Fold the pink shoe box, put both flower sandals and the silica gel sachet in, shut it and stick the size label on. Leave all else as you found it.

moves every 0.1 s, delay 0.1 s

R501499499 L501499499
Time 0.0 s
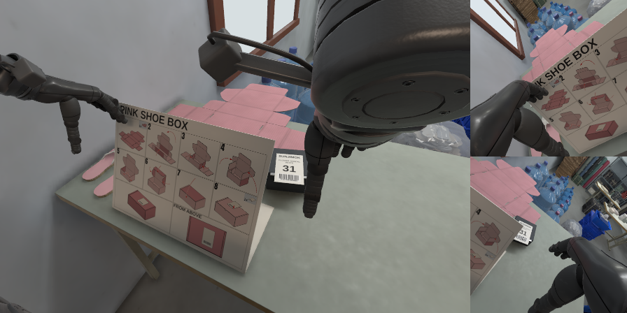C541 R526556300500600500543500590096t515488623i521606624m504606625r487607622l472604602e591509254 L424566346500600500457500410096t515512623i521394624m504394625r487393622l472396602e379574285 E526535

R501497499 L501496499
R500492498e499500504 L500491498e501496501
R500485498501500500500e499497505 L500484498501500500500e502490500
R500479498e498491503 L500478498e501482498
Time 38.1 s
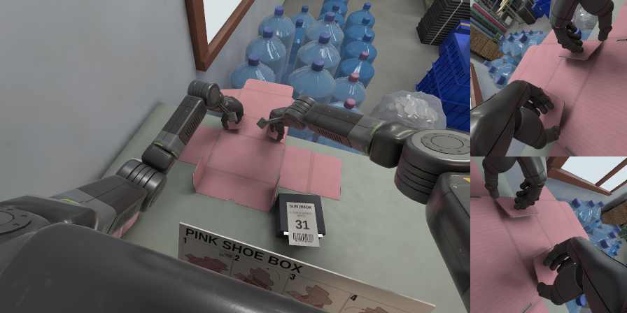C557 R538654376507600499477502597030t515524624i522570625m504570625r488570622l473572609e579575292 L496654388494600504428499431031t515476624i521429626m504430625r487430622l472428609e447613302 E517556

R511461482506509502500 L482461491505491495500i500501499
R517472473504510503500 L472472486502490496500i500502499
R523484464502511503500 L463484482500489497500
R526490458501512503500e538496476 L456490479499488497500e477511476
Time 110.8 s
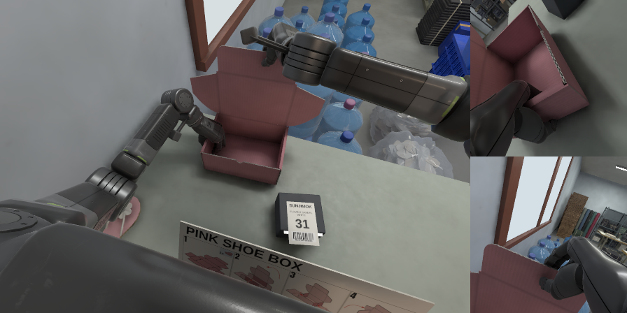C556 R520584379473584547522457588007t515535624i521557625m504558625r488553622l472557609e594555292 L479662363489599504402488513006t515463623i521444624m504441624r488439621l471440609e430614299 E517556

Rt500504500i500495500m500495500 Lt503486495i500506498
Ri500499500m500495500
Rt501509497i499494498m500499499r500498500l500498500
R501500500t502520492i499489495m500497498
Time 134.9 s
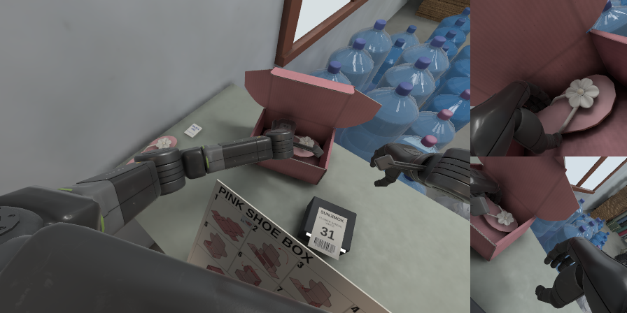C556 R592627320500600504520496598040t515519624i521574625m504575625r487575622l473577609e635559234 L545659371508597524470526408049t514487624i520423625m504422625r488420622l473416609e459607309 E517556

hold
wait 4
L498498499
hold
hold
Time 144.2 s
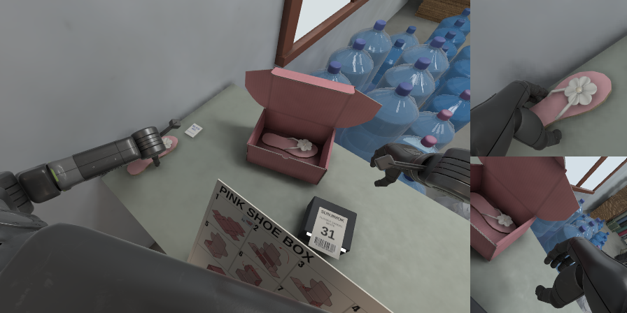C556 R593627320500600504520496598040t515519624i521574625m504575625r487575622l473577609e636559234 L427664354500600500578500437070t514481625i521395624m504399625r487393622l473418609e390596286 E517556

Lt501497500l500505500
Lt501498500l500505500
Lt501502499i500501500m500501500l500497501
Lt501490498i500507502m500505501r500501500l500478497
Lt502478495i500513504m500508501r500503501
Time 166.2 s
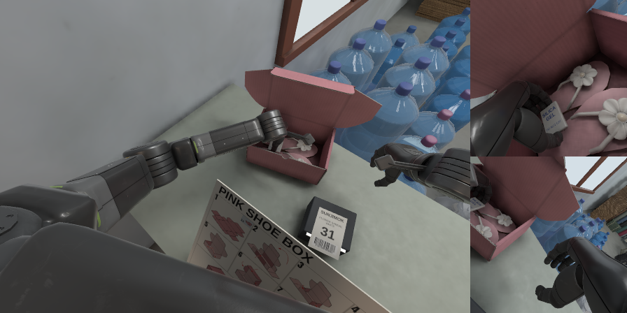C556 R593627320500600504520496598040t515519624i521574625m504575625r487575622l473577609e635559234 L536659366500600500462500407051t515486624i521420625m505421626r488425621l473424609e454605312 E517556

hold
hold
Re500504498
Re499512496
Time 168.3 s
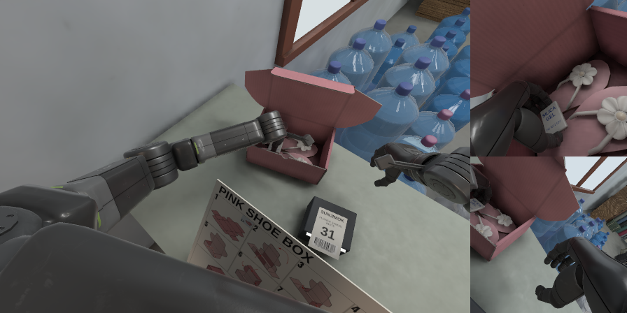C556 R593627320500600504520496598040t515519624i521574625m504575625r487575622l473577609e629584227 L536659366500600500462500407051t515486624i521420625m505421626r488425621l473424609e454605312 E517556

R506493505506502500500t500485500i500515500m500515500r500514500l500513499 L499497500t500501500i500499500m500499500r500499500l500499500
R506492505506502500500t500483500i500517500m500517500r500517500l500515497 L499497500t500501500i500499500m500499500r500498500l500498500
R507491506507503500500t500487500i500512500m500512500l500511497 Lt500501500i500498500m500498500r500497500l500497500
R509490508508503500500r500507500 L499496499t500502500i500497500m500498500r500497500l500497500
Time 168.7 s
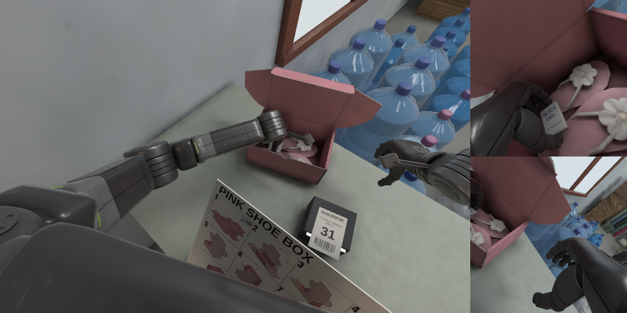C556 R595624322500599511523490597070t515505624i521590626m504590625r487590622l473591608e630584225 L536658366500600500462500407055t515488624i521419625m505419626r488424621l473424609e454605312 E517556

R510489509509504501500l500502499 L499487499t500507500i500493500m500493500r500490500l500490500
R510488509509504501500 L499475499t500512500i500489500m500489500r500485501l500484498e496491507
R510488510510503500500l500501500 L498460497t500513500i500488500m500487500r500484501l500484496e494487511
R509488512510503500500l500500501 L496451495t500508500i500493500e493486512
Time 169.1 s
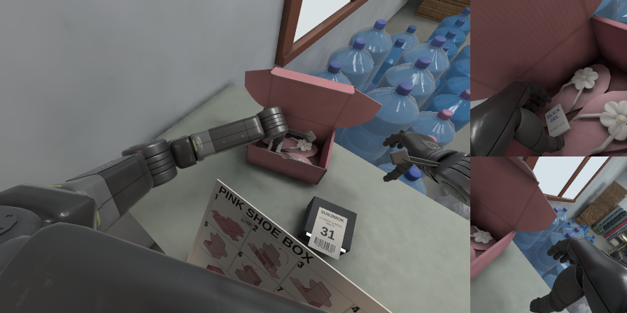C556 R599620327500597523528478593084t515497624i521596626m504596625r487596622l473597606e630583223 L536653366500600500462500407069t515495625i521411625m505412626r488414621l473412609e453604313 E517556

R508489513509503500500l499500500 L490451496501500499500
R508488513509503500500 L482458500502500498500l499497499
R508489514509502499500l500501499 L469467507504500496500r500499500
R506489516508501499500 L459477512506501494500
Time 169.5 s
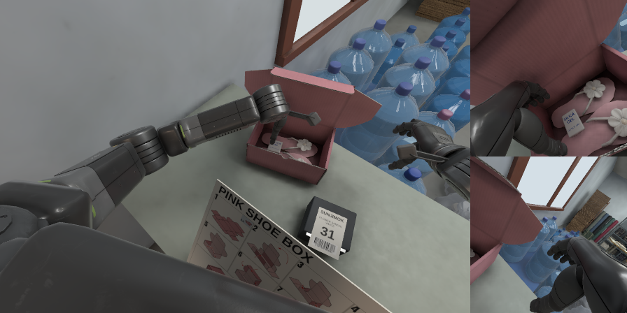C556 R604616333501593536532466588084t515497624i521596626m504596625r487597622l472595607e629584222 L532634365502600502462503407084t515503625i521404625m505403626r488404622l473406607e447599317 E517556

R505489518507501499500 L453482514507501493500
R505489518507501499500 L452482514508501493500e448493492
R505490519508501498500 L452482515508501493500
R505490521507500498500 L452483515508501493500
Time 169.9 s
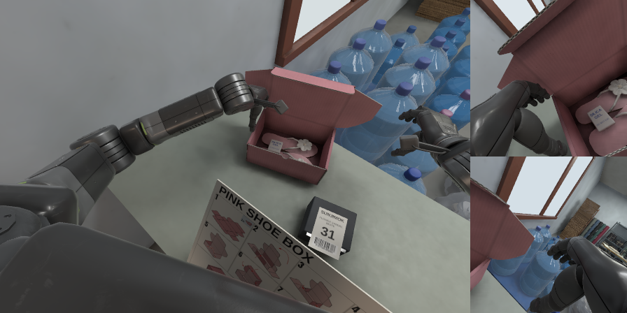C556 R607612340502589545533457584084t515497624i521596626m504596625r487597622l473594607e628587225 L515626371511599512462515409084t515503625i521404625m505403626r488403622l472403606e428597315 E517556

R504490522507500498500 L452483514507501493500
R504489522507500498500 L454483515507500493500
R504490522507500498500 L461482518508500493500
R503491522506500498500 L472483521509501493500
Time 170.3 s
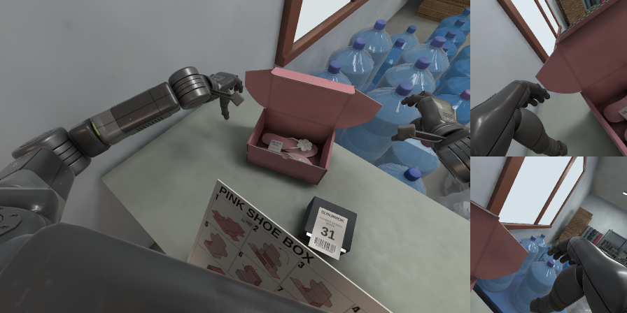C556 R609608350505584554532447579084t515497624i521596626m504596625r487597622l473594607e626591231 L496618378521595523464529412084t515503625i521404625m505403626r488403622l472403606e408593308 E517556

R504492522506500498500 L487483526510501493500
R504493521506500498500 L502482530511501493500
R503496519505500499500 L515481534511501493500e518504511
R500501517503500499500 L522481536511500493500e526506515
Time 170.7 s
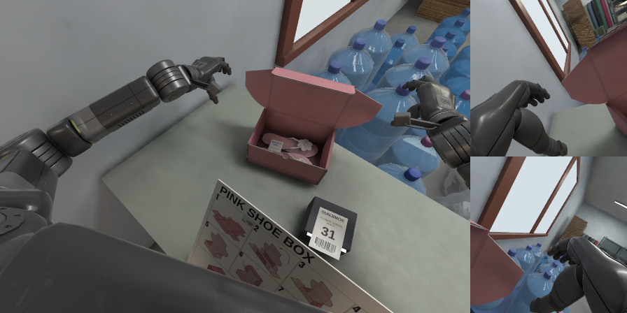C556 R611604360507579561530440574084t515497624i521596626m504596625r487597622l473594607e623594238 L490611389530588536466545418084t515503625i521404625m505403626r488403622l472403606e404591306 E517556

R499503516502500499500 L525483535511500494500
R499503515502500499500 L524489531510500495500
R498502511 L523496526508500497500
R497503509 L522504520505500498500
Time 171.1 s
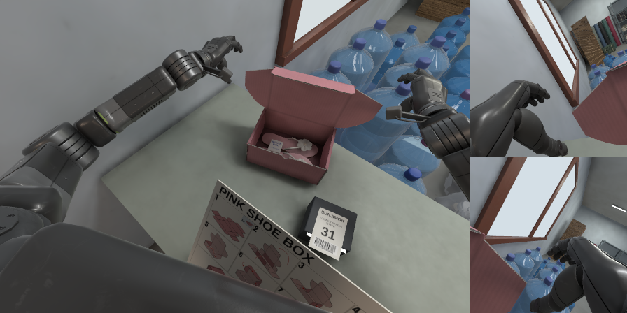C556 R611605367508577564529437572084t515497624i521596626m504596625r487597622l473594607e619596243 L499604405538579548470560426084t515503625i521404625m505403626r488403622l472403606e415593312 E517556

R498503507 L519507514
R498503506 L515507509
R498501503 L508504504
R499500501
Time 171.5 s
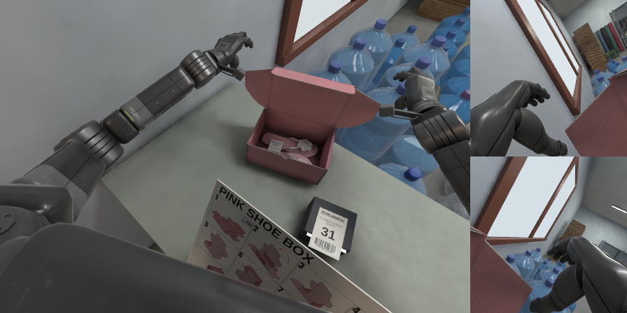C556 R610607371508576564529437572084t515497624i521596626m504596625r487597622l473594607e616598246 L507607412539576551471563428084t515503625i521404625m505403626r488403622l472403606e425595315 E517556

hold
hold
hold
hold
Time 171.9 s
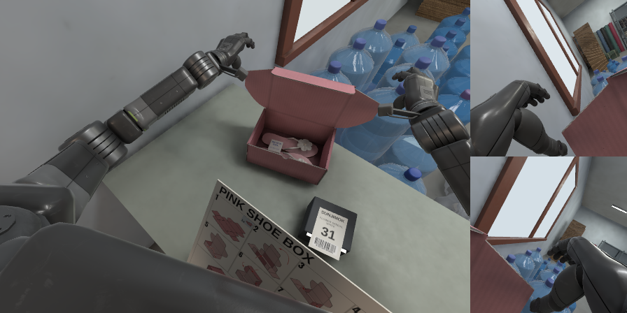C556 R610607372508576564529437572084t515497624i521596626m504596625r487597622l473594607e616598247 L508607412539576551471563428084t515503625i521404625m505403626r488403622l472403606e426596315 E517556

R499499499
R499498498
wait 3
R497499500 L503499498
R493499501501500500500 L506499497
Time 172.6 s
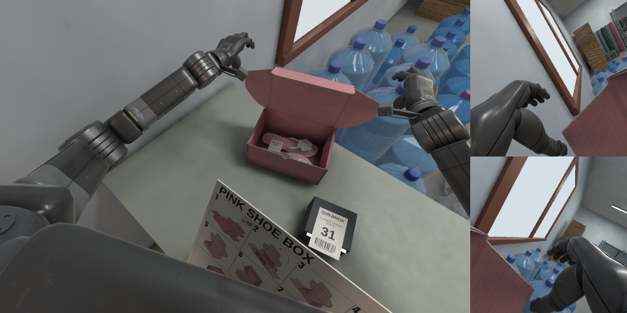C556 R610607372508576564529437572084t515497624i521596626m504596625r487597622l473594607e616598247 L508607412539576551471563428084t515503625i521404625m505403626r488403622l472403606e426596315 E517556

R489499500 L507498494501500499500
R489499498501500500500 L505498491
R490498494502500499500e499503496 L502499488502500499500
R490498489 L500499485
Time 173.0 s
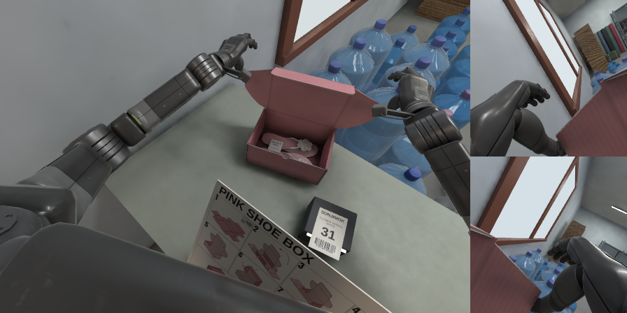C556 R607607372508576565529436571083t513497624i521596626m504596625r487597622l473594607e614600247 L511607410540576552471564429084t513503624i521404625m505403626r488403622l472403606e428598314 E517556

R489499486502500500500t505500501 L498499482502500499500t505500500
R487499484t506500501 L498499480t507501500
R484500483t508500501 L500500477t508500500
R480500483t509500500 L503500474t510501500
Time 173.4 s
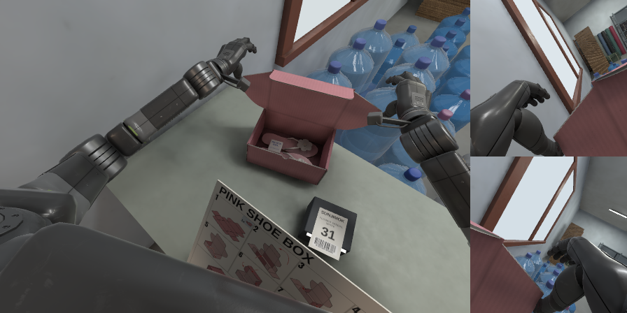C556 R603607367509574566528434570083t509497624i521596626m504596625r487597622l473594607e615601243 L509607404540574554471566431084t509502624i521404625m505403626r488403622l472403606e425602310 E517556

R476500484t511500500 L507501472498501499500t511500501
R474501487499499502500t512500500 L509501473497501499500t512500501e497506492
R475502491498499503500t511500501 L511502477496501499500t510499501e499503496
R478502495497498505500 L512503483494502499500e501500500
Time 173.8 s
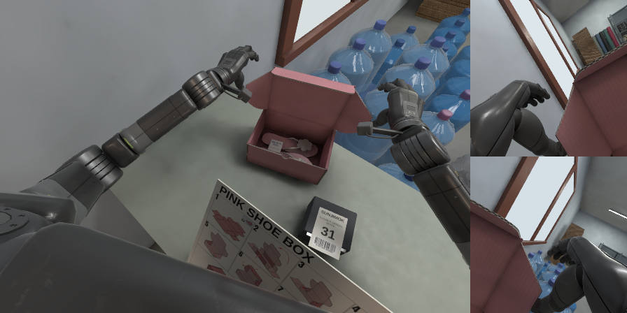C556 R594608360507575566528435571084t516497624i521596626m504596625r487597622l473594607e613605240 L512608393541575552471564429085t517504624i521404625m505403626r488403622l472403606e423605306 E517556

R482502499495497508500 L512503488491504498500
R485501502494495510500t503501500 L511501492488505497500t502499500
R489501504493494512500t501501500 L509501496485506496500t501499500
R492500505492493514500t500501500 L509501497484507496500t500499500
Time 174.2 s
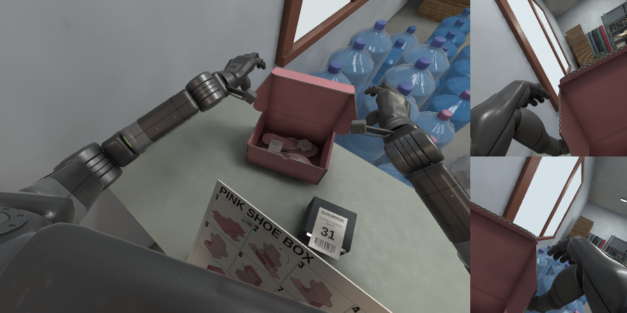C556 R587609359497579561531443576084t520497625i521596626m504596625r487597622l473594607e613604241 L516610389545580541469557424084t520503625i521404625m505403626r488403622l472403606e422603308 E517556

R493501505492493514500t499500500 L508500498485507496500t499500500
R493501504493492514500t499500500 L507500498486507495500
R494501504494492513500 L507500499488508495500t500501500
R494500504496491512500t500499500 L508501498489509494500t500501500
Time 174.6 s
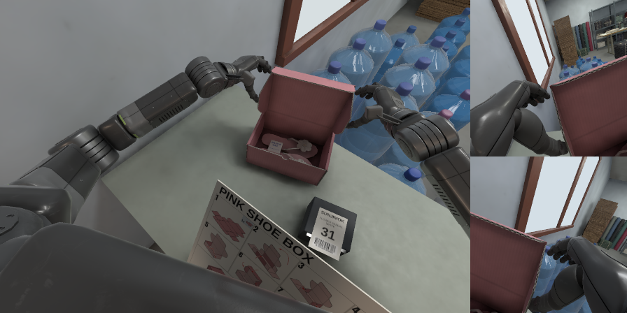C556 R583611361475583550532458585083t517498625i521596626m504596625r487597622l473594607e617598244 L520611387553583518463541417083t517502625i521404625m505403626r488403622l472403606e422596314 E517556

R492500504497490512500 L508501498489509494500
R492501504497490512500 L508501498489510494500
R492501504498490512500 L508501498490510493500
R492501504499489511500 L509501497491510492500
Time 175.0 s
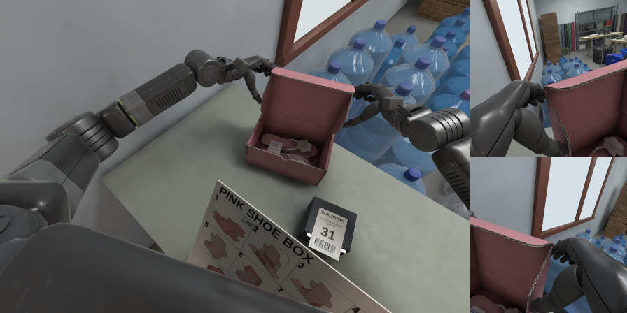C556 R580611363454579540526468591085t515496624i521596626m504596625r487597622l473594607e620593247 L524612386560580497454531417085t515504624i521404625m505403626r488403622l472403606e423590318 E517556

R493501504499491510500t502502500 L508501497493509494500
R494500503499493508500 L506499498495507495500t502498500
Ri501499500 L504499497497504497500
hold
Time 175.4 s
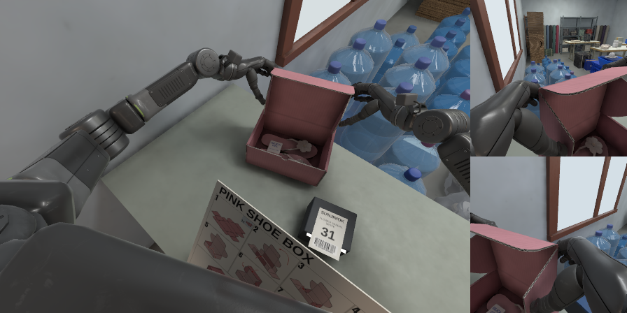C556 R576612364439572532518473595085t515496624i521597625m504596625r487597622l473594607e620590250 L527612385566573480446527420086t515504624i521404625m505403626r488403622l472403606e429591319 E517556

R498498499t501503500 Lt502497501
hold
R499499500500500500500t501506500m500497500r500498500l499496502 Lt501494501m499502500r500502500l500502501
R499499500500499500500t500510501m500491500r500493500l499490502 L500500499499501501500t500489500m499507499r500508500l500507503
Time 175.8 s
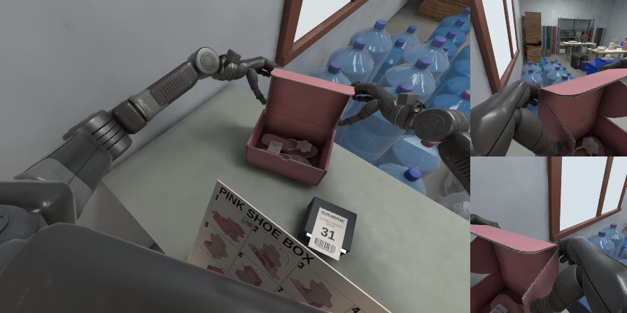C556 R576612365438572531517473595084t515496624i521596625m504596625r487597622l473594607e620590250 L528612385567572479446527420085t515504624i521404625m505403626r488403622l472403606e429592319 E517556

R499499499499498500500t500515501m500488500r500489500l499488501 L500500499499502501500t500488500m500511499r500511500l500511503
R499500499498496501500t500514500m500488500r500489500l500488500 L500500499499504501500t500489500m500512500r500511500l500511502
R499501499498495502500t501512500m500488500r500489500l500489500e499498506 L500501499498505500500t501488500m500512500r500511500l500511500
R499503500498494502500t501511500m500488500r500488500l500488500 L501502499497506500500t501489500m500512500r500512500l500511500
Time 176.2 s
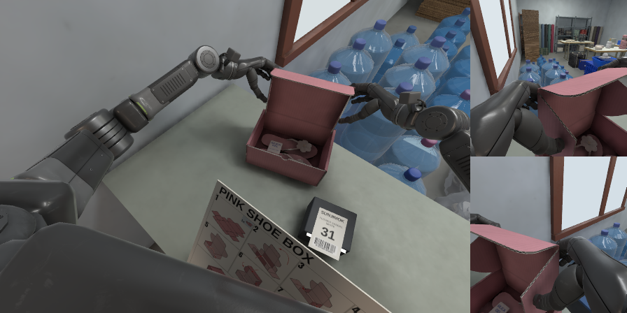C556 R576612365436572528514475596067t514507624i521596625m504584625r487586622l473581609e619590251 L528612385565572475443525422071t514494624i521404625m504414625r488414622l473414609e431591320 E517556

R498503500498495502500t501511500m500501500r500488500l500488500 L501503499496505500500t501489500m500512500r500512500l500512500
R497502501498500505500t501510500r500487500l500489500 L502502499495500498500t501490500m500498500r500512500l500512500
R496502501498506507500t501510500r500487500l500495500 L504503498494494497500t501490500r500513500l500512500
R495503502498509507500t501499500m500499500r500501500l499503501 L505504497494491497500t501501500i500501500m500502499r500502500l499499501
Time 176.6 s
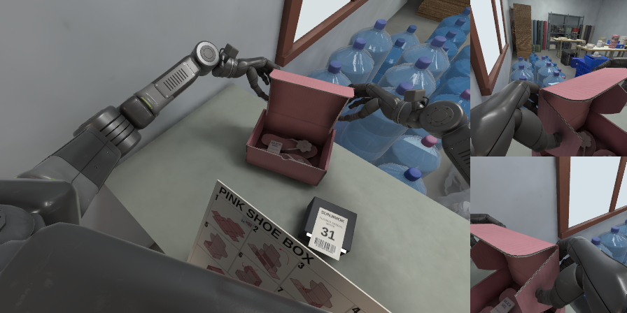C556 R575613365431569522510478597057t514516624i522596625m504581625r487572622l473566609e618590253 L528613384565569468439521424057t514485625i521404625m504423626r488428622l473429609e434591320 E517556

R494503502498509507500t502505499i499496501m500496500r501513499l500521500 L504503497494491496500t502490498i500507501m500508499r500489499l500485500e495503497
R495503502497507507500t502506499i499495501 L504503498493493496500t503478494i499514501m500512498
R496503503497506507500m500496499r500508499l501512499 L504503500493494497500t502480496i499511501m500507499
R497503504497505506500i500497500m500497500r500501500l500501499 L504503501493495498500i500510500m501510499r500503500l500499499
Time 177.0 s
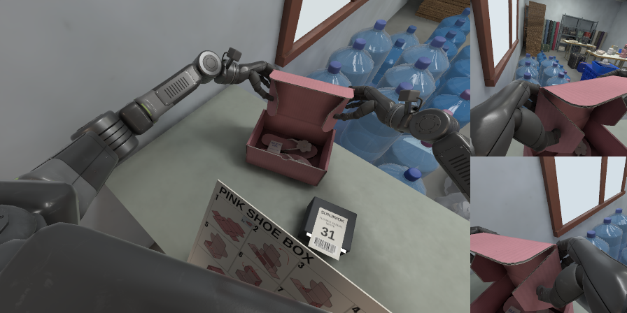C556 R574614366428563528523483596050t514521624i521593626m504579625r487580622l472581610e618592252 L530615384572563470449517416043t515477623i521411626m504426625r487422622l472420610e433593319 E517556

R498502503498504505500t501503500i500498500m500497500r500499500 L503503500495496499500t500492499i500507499m501512498r500503500l500506500
Ri500498499 L502501499497498499500t500492498i500508498m500514497r500503500l500507500
Rm500498500r500499500l500499500 Lt500488497i500509498m500515497r500503500l500509500
Rt500504500i500498500 Lt501487496i500507499m500514497
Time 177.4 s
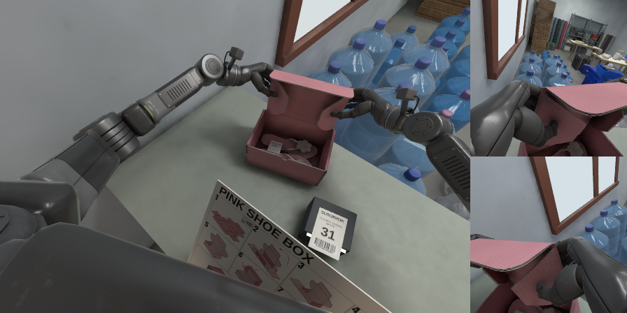C556 R573615368425558530529488595045t516523624i521589626m504576625r487581622l472582609e617593253 L532615385575559469454512412024t516466622i521423625m504432624r487423622l472423609e434593319 E517556

Rt500505499i500498500m500498500l500498500 L500499499t501486496i500506499m501512498r500503499l500505500
Rm500498500r500499500l500497500 Lt501487496i500506499m500511498r500504499l500505500
Rt500504499i500498500m500498500 Lt500487496i500506499m500510498l500505500
Rm500498500r500499500l500498500 Lt500487495i500506499m500511497l500505500
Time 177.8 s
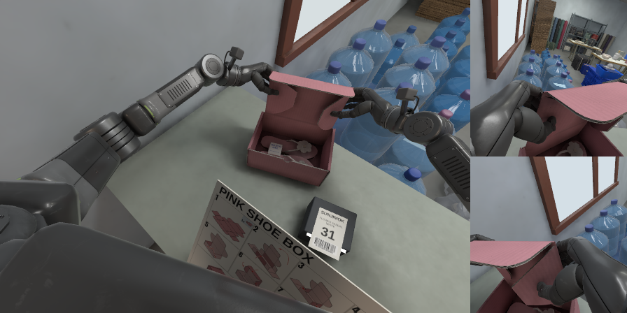C556 R573615368425559530529488595040t516525624i521587626m504574625r487580622l473580609e617593253 L532615385575559469454512412007t516458620i521431624m504441624r487427621l472430609e434593319 E517556

Ri500498500m500497500r500499500 Lt500486494i500505499m501512496r500502500l500504500
Rt500503500 Lt501484493i500505499m501514495r500502500l500504500
R499500500498501502500t500505499m500497499r500499500l500499500 L501501498497498499500t501483493i500505499m501515495r500502500
R498502502496503505500t500506499i500498500m500496499r500499500 L503503498494496499500t501484493i500504499m501515494r500502500l500502500
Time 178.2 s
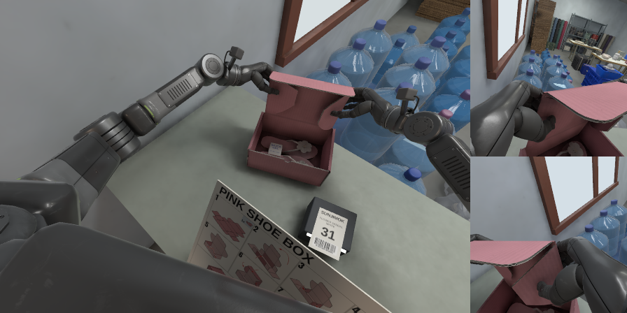C556 R573615368425559530529488595039t516525624i521585626m504574626r487579622l473578609e617593253 L532615385575559469454512412002t516457621i521437623m504442625r487430621l473436609e434593319 E517556

R497503504496505506500t500508499i500497500r500498500l500499500 L504505498493496499500t500484494m501514495l500502500
R498503503497506505500t500508499i500497500m500496500l500499500 L505505498494495499500t500487495i500501500m500512496
R499502502498507504500t500508498i500496499m500495499r500498500l500498500 L506505498495494499500t499490496i500498500m500511496
R499501502499508504500t500507498i500496499m500493498r500498500l500497500 L506506498496492499500t499492497i500497501
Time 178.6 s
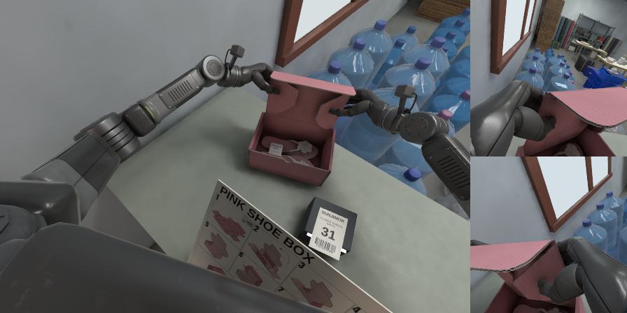C556 R573616369423555532535495593031t516531623i521582626m504572625r488577622l473577609e616593254 L533615386578555470460506408002t516457622i521439623m504442625r487432621l473439609e434593319 E517556

R499501502499508503500t500507498i500495499m500492498r500498500l500497500 L506506498496492499500t498495499i500496501m501511496
R499501502498507503500t500507498i500496500m500492498r500498499 L505506498495494500500t498497499
R499501503497505503500t499507498i500496500r500497499l500498500 L505506499495496501500
R500500503496504503500t500508498i500496500m500493499l500498500 L504504500495496501500i500498500m500509496r500500501
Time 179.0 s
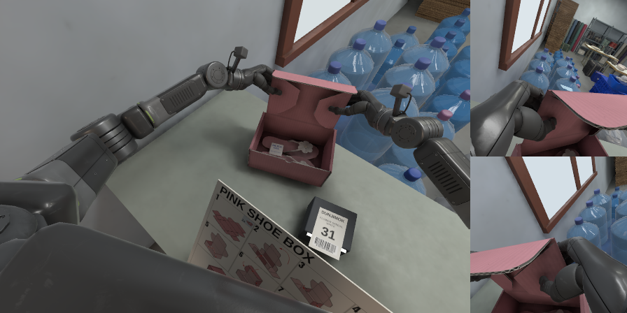C556 R573617371424552539546499589022t516535622i520577625m504568624r488575622l473574609e616595253 L534616387582552476470502405006t515460623i521435624m504443626r487432621l473439609e433593319 E517556

R501500502496504503500t500509498i500496500m500493499l500498500 L504505500494496501500t499494498
R501500502495503504500t500509498i500496500m500492499r500499500l500498500 L504505500493497501500t499493498
R500501501496502503500t500509497i500496499m500491497r500499500l500497500 L504504499494498501500t499491497r500501500
R500500500497502502500t500510497i500495499m500489497r500498500l500496500 L503503499496498501500t500488496i500502500m500508497r500502500
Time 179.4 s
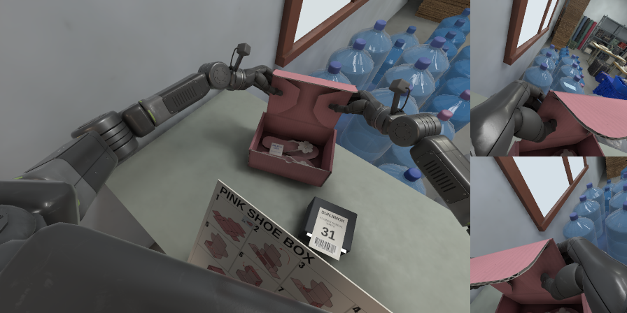C556 R573617372424551540550507586013t516541621i520572625m504566625r488573621l473572609e614595255 L535616388583550476475494403009t514463623i521433624m504444625r487432622l473439609e434592320 E517556

R500500499t500510497i500495499l500495500
Rt500510497m501489497r500498500l500498500 Lt501487496r500502500
Rt501512495i500496499m501488496r500498500 Lt501489496
Rt501513494i500496499m501487495l500498500 Lt500490497i500499500m501509496r500502500
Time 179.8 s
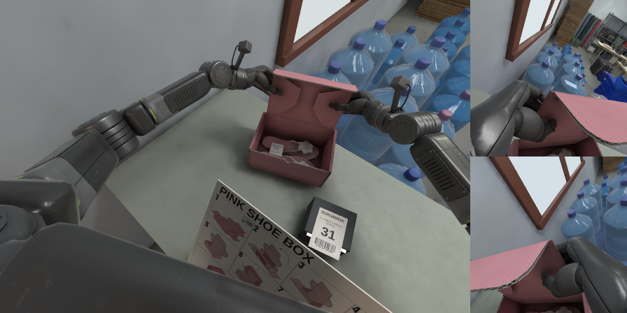C556 R573617372424550541551509585006t516543621i520566624m504564625r488571621l473570609e614595255 L535616388583550476477491403008t514462623i521435624m504444625r487434621l473439609e434592320 E517556

Rt501513495m500488496r500498500 Lt500492497m501508496
R499499497503497498500t500506498i500499500m500494498r500499500l500499500 L501503497502501500500t500496499m500504499r500501500
R498498494507493494500t500499500i500502500m500501500r500501500l500501500 L500502495505502500500t500501500i500501500m499500500r500499500
R498498494507492494500t500498500i500503501r500503500 L500502495507503500500i500499500m500499500r500497500l500499500
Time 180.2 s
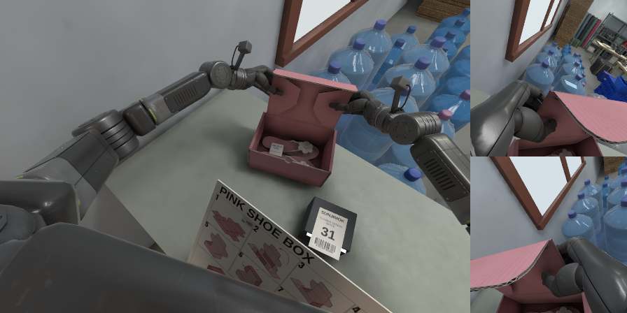C556 R573617372424551540550507586005t516544621i520564623m504564625r488569621l473570609e614595254 L535616388583550476477492403009t514463623i521434624m504444625r487436621l473439609e434592320 E517556

R499497495505493496500t500497500i500503500m500501500r500504500l500503500 L499500496506504500500t500501500m500498500r500496500l500498500
R500497496503494497500t500498500i500503500m500501499r500504500l500503500 L498498497505505500500t500501500i500497500m500497500r500496500l500497500
R499497496502494497500t500497500i500504500m500502499r500504500l500504500 L497497498504507500500t500503500i500496500m500496500r500496500l500495500
R501496496501495498500t500482502i500513501m500508499r500509500l500509500e504494501 L497497498503508500500t501513500i500489501m500488500r500491500l500490500
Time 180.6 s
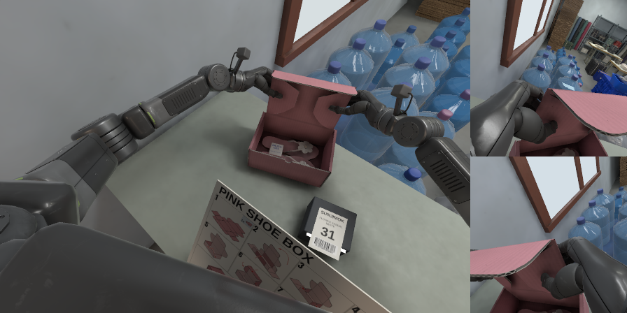C556 R572617370423553536541497591013t516540622i520568624m504568626r488572621l473573609e616594253 L535617386582552475471500404014t514466624i521433624m503441626r487432621l473437609e432593319 E517556

R503495496501497499500t500470502i500521501m500515499r500514501l500512500 L497497498503507500500t501521499i500483501m500482499r500488500l500487500
R508492494501498498500t500466500m500515499r500513501 L496496498503505500500t502527499i500481501r500487500l499482500
R513487492501497498500t500472498i500508500m500509500r500507500 L495495499502503500500t502523499i500488501m500487500r500490500l500487500
R521481489502497498500t500482498i500499501m500502501r500501500 L490492502502502501500t502515498i500496500r500496500
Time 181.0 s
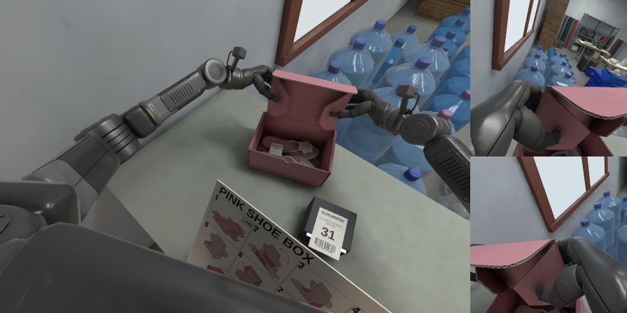C556 R574615368423555533536495593056t515513624i520588625m504582625r488586622l473585609e618592252 L533616385579554470462504408051t515486624i521416625m503425625r487420622l472422609e434594318 E517556

R526477486502498497500t500502501i500496501m500498501r500497500 L485488504502502501500t501507499i500502500e491491503
R526477486502499497500t500511502i501495500r500496500 L477482507503502500500t500494501i500504500m501498500r500501500
R521480488502499498500t500512502i501495500m500499500 L471477508503502500500t499490502i500504500r500501500
R513488492501499498500r500498500 L470476509504502501500t499490502i500504500
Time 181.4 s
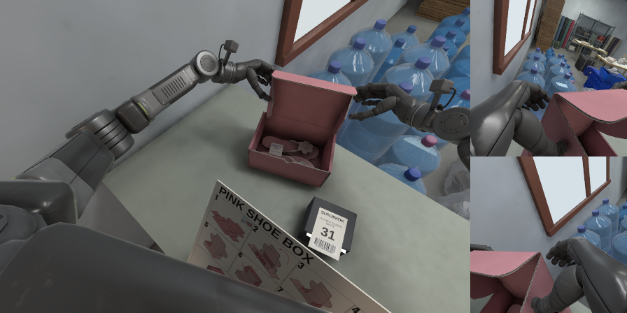C556 R584607363424557532533491594065t515504624i521586626m504583625r488585622l473586609e622588247 L527612387577556469459507409069t516499623i521413625m504418625r487416622l473415609e430591319 E517556

R505494496t500503500i500499500 L475480507
R500498499 L485488504502501500500
hold
L498498500500500500500
